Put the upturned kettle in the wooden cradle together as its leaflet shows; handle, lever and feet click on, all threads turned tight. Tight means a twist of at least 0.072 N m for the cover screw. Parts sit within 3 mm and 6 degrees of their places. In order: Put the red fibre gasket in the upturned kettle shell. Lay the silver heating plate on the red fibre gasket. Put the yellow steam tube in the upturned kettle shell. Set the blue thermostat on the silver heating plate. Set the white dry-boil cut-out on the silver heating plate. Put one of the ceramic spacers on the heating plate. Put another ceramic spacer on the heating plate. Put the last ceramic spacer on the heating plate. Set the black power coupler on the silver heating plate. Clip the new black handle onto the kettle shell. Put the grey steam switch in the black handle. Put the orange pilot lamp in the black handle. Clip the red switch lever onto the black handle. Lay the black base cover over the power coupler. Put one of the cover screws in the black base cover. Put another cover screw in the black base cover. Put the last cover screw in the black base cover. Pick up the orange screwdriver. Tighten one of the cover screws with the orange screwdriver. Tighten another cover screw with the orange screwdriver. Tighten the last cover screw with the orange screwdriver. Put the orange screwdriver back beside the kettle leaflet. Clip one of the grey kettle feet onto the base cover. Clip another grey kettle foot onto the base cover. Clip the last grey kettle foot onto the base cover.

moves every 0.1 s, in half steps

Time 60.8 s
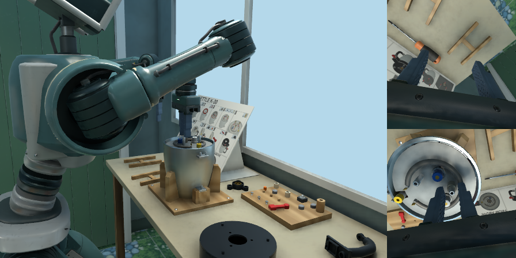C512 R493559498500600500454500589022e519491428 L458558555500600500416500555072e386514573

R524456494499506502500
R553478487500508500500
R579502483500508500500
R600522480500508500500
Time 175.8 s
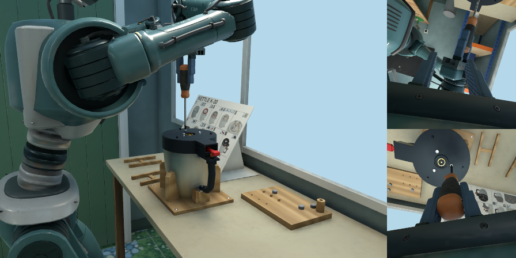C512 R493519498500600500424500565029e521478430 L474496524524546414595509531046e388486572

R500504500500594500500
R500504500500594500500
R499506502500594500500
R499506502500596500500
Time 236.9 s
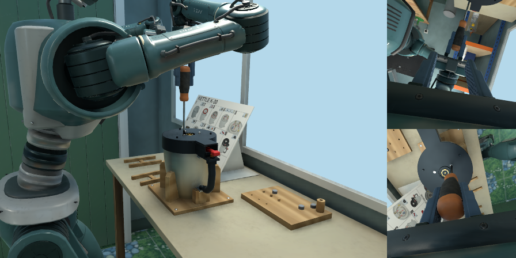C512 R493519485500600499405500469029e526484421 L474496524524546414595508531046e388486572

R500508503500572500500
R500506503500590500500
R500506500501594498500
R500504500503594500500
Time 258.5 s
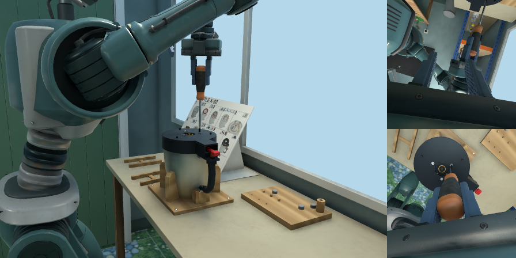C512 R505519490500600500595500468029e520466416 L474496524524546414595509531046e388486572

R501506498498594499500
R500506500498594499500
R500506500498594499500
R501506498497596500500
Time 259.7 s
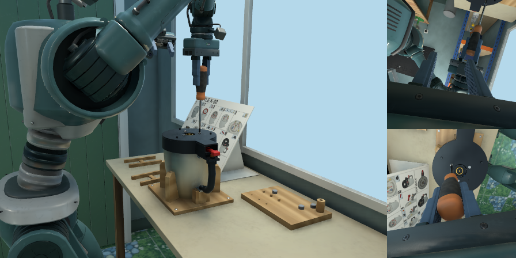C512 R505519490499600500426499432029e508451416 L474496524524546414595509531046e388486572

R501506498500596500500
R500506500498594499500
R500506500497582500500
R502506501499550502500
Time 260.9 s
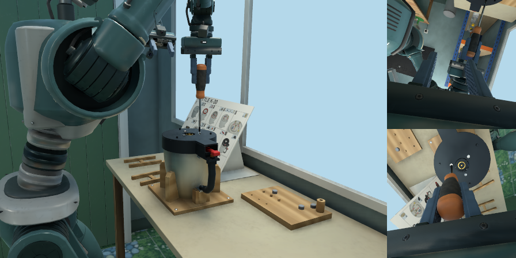C512 R505518490500600499407500464029e501445417 L474496524524546414595508531046e388486572

R501500498500388500500
R500500500500386500500
R499498502500386500500
R500500500500386500500
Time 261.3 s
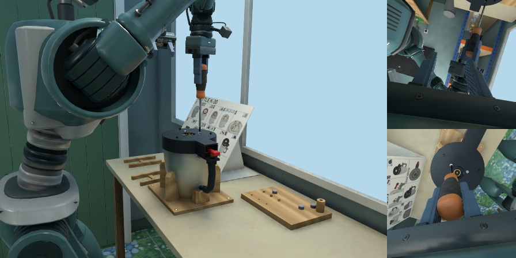C512 R505518490500600499466499406029e509452416 L475496524524546414595509531046e388486572

R500500500500386500500
R498502499500386500500e524528499
R500500500500386500500
R500500500500388500500
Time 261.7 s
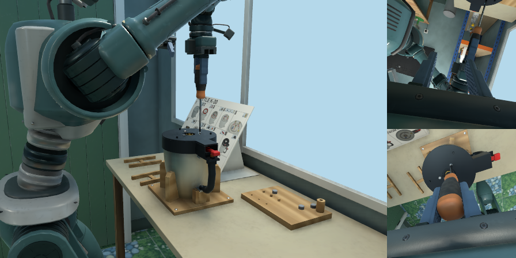C512 R505518490500600499548499412029e515459416 L475496524524546414595509531046e388486572

R500500500502388501500
R498500499500386500500e519526503
R500500500500386500500
R499500502500386500500
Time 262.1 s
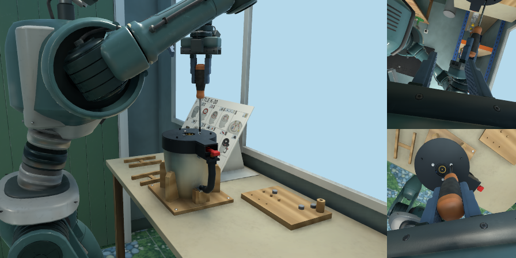C512 R505518490500600500597499477029e519465417 L475496524524546414595508531046e388486572

R500500500500386500500
R500500500500386500500e512522505
R500500500500386500500
R500500500500386500500
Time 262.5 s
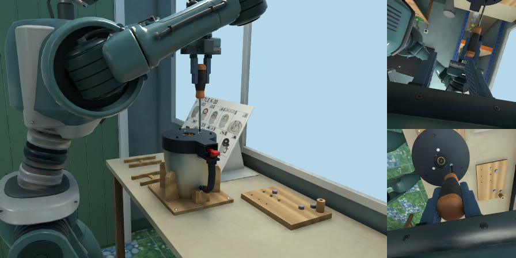C512 R505518490501600500581500558029e522471417 L475496524524546414595509531046e388486572

R500500500500386500500
R499500502499386502500
R497500500499386502500e505518507
R500500500500386500500
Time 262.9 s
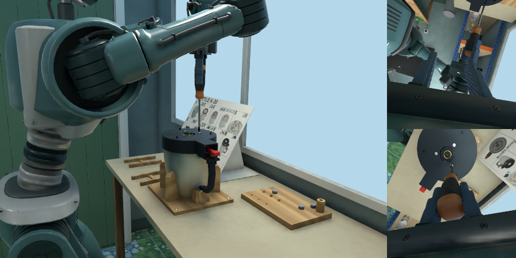C512 R504518491500600500510500599029e524476419 L475496524524546414595509531046e388486572

R500500500500386500500
R500500500500386500500e503508503
R500500500500386500500e498496499
R500498500500386500500
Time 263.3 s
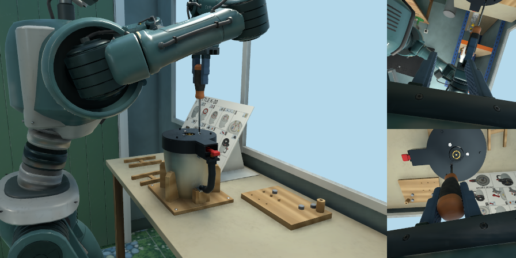C512 R504518491500600500432500573029e525478420 L475496524524546414595509531046e388486572

R500498500500386500500
R500500500500386500500e504516508
R500500500500386500500
R498500499500400500500
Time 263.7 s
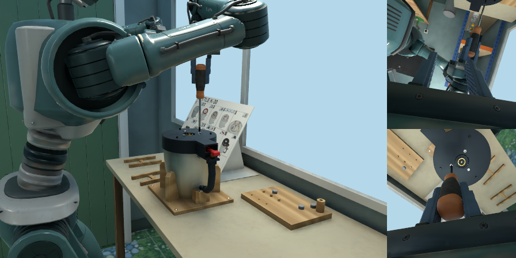C512 R504518491500600500400500499029e526482421 L475496524524546414595509531046e388486572

R500500500500442500500
hold
R499500502500498500500
hold
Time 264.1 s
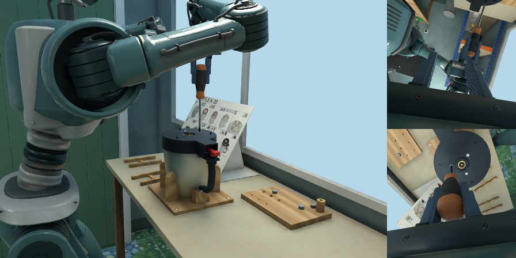C512 R504518491500600500402500482029e526483421 L475496524524546414595509531046e388486572

hold
R500504500
R500508503
R500512503
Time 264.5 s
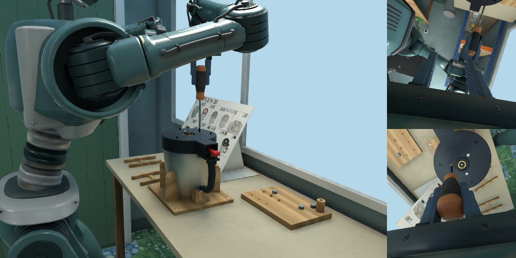C512 R504519491500600499402500482029e526484422 L475496524524546414595509531046e388486572

R500514500500512500500
R500512500500546500500
R502510501500576500500
R502508501500590500500
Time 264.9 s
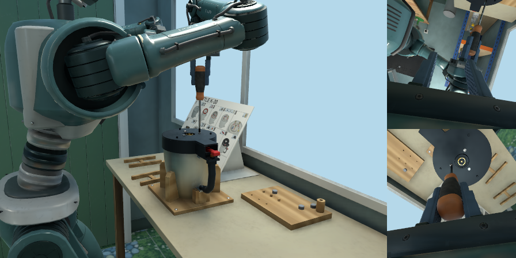C512 R504519491500600499402501521029e526483421 L474496524524546414595508531046e388486572

R502506501502594501500
R500506500502596501500
R500506500500596500500
R500506500500594500500
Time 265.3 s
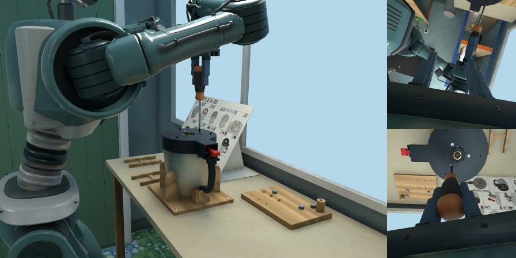C512 R504519491501600499438501579029e525480420 L474496524524546414595509531046e388486572

R502506501500594500500
R502506501502594501500
R500506500502594501500
R500506500500594500500
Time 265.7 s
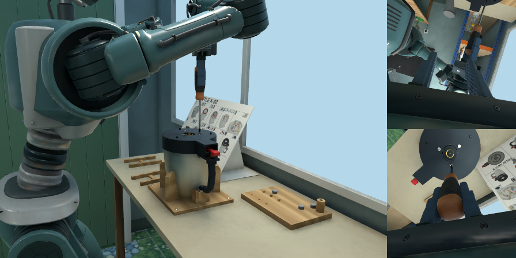C512 R505519491500600500502500600029e524477419 L475496524524546414595509531046e388486572

R500506500500594500500
R500504500500596500500
R500506500500596500500
R502506501500594500500
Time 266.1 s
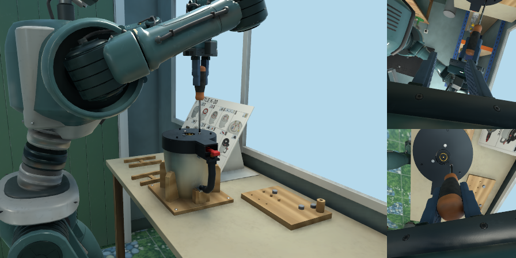C512 R504519491500600499566500575029e523474419 L474496524524546414595509531046e388486572

R500506500500594500500
R500506500500594500500
R500506500500594500500
R500506500500594500500
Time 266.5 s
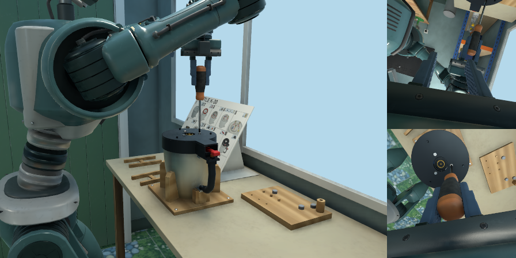C512 R505519491500600499599500516029e522470418 L474496524524546414595509531046e388486572

R500506500500594500500
R500506500500594500500
R503506500500594500500
R501506498500596500500
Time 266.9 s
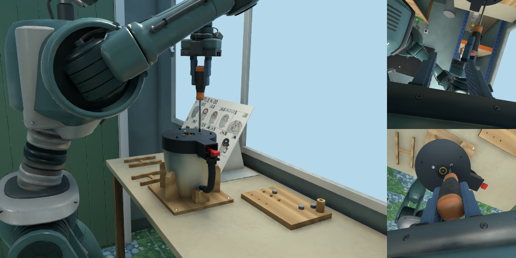C512 R505519491500600499586500450029e519466417 L474496524524546414595509531046e388486572

R500506500500596500500
R500506500500594500500
R502506501500594500500
R500506500500594500500
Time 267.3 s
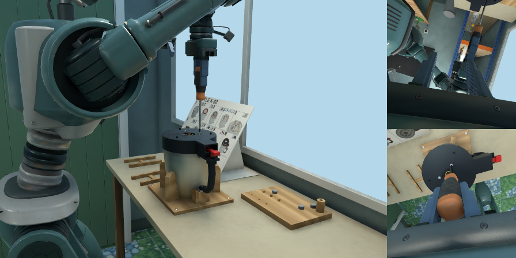C512 R505519491500600499534500406029e517461416 L474496524524546414595509531046e388486572

R500506500500594500500
R500506500500594500500
R502506501500594500500
R502508501500596500500
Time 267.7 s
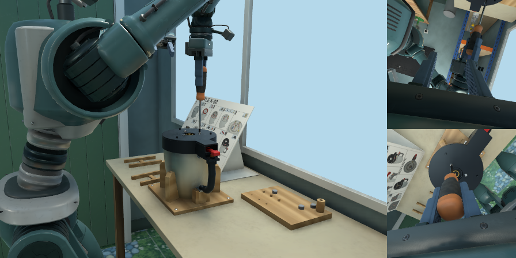C512 R505520491500600500466500406029e513456416 L474496524524546414595509531046e388486572

R502508501500596500500
R500506500500594500500
R500506500500594500500
R500506500500594500500
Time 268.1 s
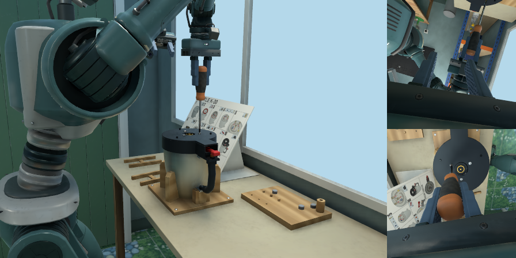C512 R505520490500600500414500449029e508451416 L474496524524546414595509531046e388486572

R500506500500594500500
R502506501500576500500
R502506501500542500500
hold
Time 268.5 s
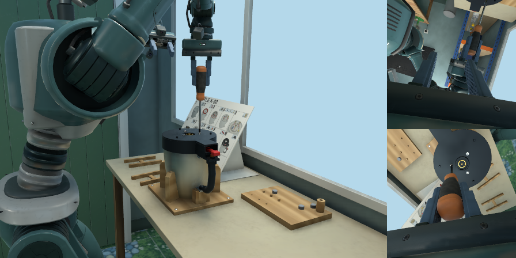C512 R505520490500600500400500491029e501445417 L474496524524546414595508531046e388486572

hold
hold
R500498500e492494501
R500492500500492500500
R498490499500452500500
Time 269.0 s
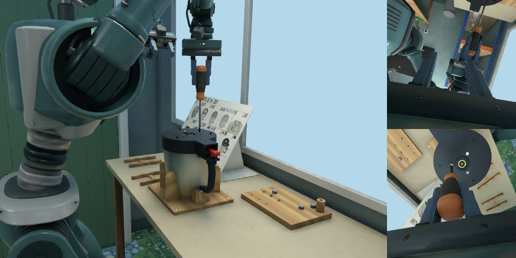C512 R505519490500600500401500488029e499444418 L475496524524546414595509531046e388486572

R498494499500410500500
R501500498500392500500
R502500501500388500500
R500500500502386501500
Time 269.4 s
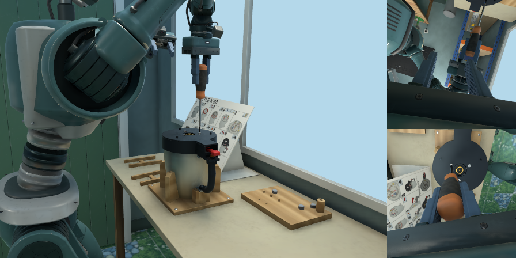C512 R505518490500600499434499424029e507450416 L475496524524546414595509531046e388486572

R500500500500386500500
R501500498500386500500e526528501
R500500500500386500500
R499500502500386500500
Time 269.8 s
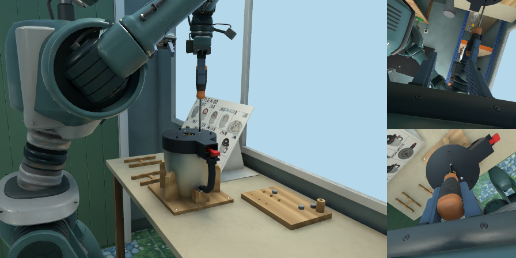C512 R505518490500600499514499401029e513457416 L475496524524546414595509531046e388486572

R500500500500386500500
R500500500502388501500
R500500500502388501500e519526503
R500500500500386500500
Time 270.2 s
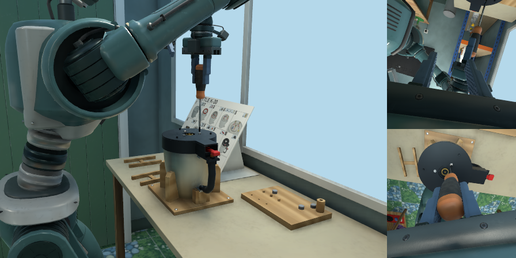C512 R505518490499600499583500444029e518463416 L475496524524546414595509531046e388486572

R500500500500386500500
R500500500500386500500
R500500500500386500500
R500500500500386500500e510522503
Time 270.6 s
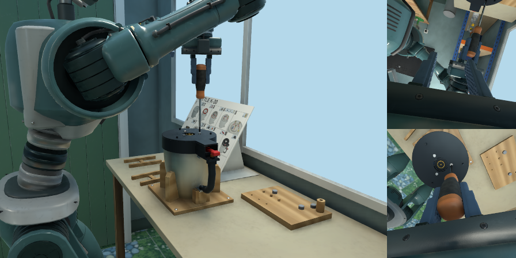C512 R505518491500600499597500526029e522470418 L475496524524546414595509531046e388486572

R500500500500386500500
R500500500500386500500
R499500502502386501500
R499500502500386500500e508520506
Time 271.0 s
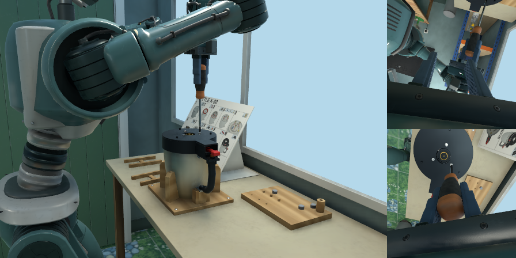C512 R505518491500600500545500590029e524475419 L475496524524546414595509531046e388486572

R500500500500386500500
R498500499499386502500
R500500500500386500500e503512503
R500500500500386500500e497494500
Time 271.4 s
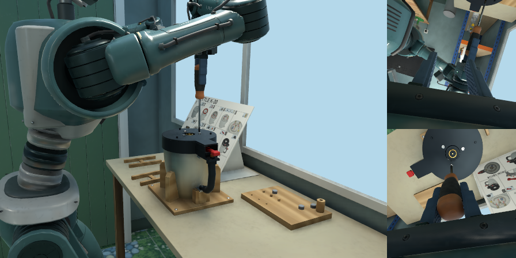C512 R505518491500600500462500593029e525479420 L475496524524546414595509531046e388486572

R500498500500386500500
R500498500500386500500
R500502500500386500500e505520507
R500500500500386500500
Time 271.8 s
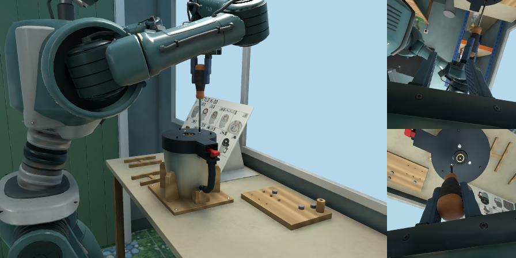C512 R505518491500600500405500533029e526481420 L475496524524546414595509531046e388486572

R499500502500394500500
R499500502500432500500
R500500500500474500500
hold
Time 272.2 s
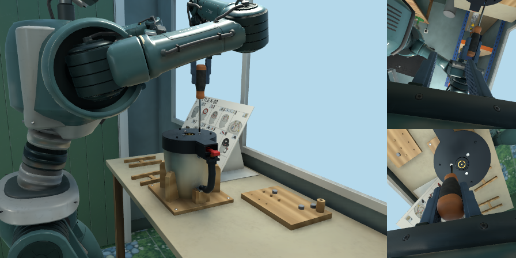C512 R505518491500600500402500482029e526484422 L475496524524546414595509531046e388486572

hold
hold
R500504500
R500508500
R500512500
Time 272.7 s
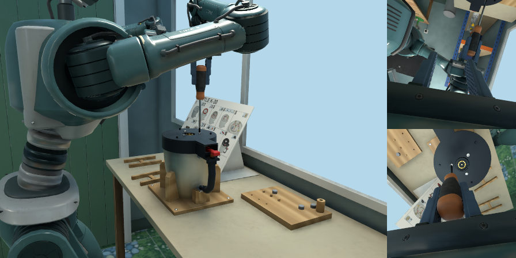C512 R505519491500600500402500482029e526484421 L475496524524546414595509531046e388486572

R500514500500506500500
R500514500500538500500
R502510501499574502500
R502508501499590502500
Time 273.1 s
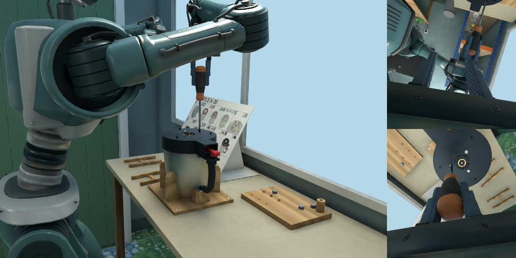C512 R505520491500600500400500509029e526483421 L474496524524546414595508531046e388486572

R500508500500594500500
R500506500500594500500
R500506500500594500500
R500506500500594500500
